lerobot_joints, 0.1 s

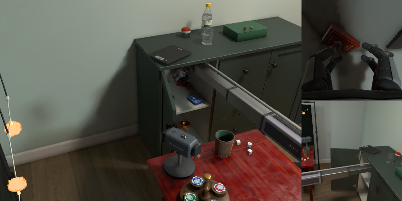R joints 67 259 318 -3 -58 -84, 507 -1096 493, 17 -50 -85, 95 31 0, 53, tips 18 -36 147, 18 33 147, -18 33 147, -18 -33 147. Torso joints 371. Camera 822 876 1638, -4 -83 -56, -100 5 -1
{"j1.pos": 66.8, "j2.pos": 258.9, "j3.pos": 318.1, "j4.pos": -3.0, "j5.pos": -58.0, "j6.pos": -84.2, "grip.pos": 42, "thumb_x.pos": 18.4, "thumb_y.pos": -35.7, "thumb_z.pos": 146.8, "index_x.pos": 18.4, "index_y.pos": 33.3, "index_z.pos": 146.9, "middle_x.pos": -18.4, "middle_y.pos": 33.3, "middle_z.pos": 146.9, "ring_x.pos": -18.4, "ring_y.pos": -33.0, "ring_z.pos": 146.9, "t1.pos": 371.1}

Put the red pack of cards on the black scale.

{"j1.pos": 66.8, "j2.pos": 274.0, "j3.pos": 317.2, "j4.pos": -6.3, "j5.pos": -59.6, "j6.pos": -77.9, "grip.pos": 39, "thumb_x.pos": 18.4, "thumb_y.pos": -32.3, "thumb_z.pos": 146.4, "index_x.pos": 18.4, "index_y.pos": 32.9, "index_z.pos": 146.9, "middle_x.pos": -18.4, "middle_y.pos": 32.9, "middle_z.pos": 146.9, "ring_x.pos": -18.4, "ring_y.pos": -33.1, "ring_z.pos": 146.3, "t1.pos": 371.2}
